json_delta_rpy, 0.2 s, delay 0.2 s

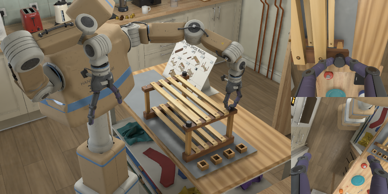R 284 -199 526, 0 0 -100, 0 100 0, 126, tips 0 -74 146, 0 74 147. L 482 458 241, 0 0 -100, 36 93 0, 21, tips 0 19 145, 0 -19 146. Base. Camera 975 -862 1161, -52 67 -53, 81 59 -5

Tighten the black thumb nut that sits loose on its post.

{"left": {"rotation": {"roll": -0.1, "pitch": 0.0, "yaw": -22.6}, "grip": 0.05}}
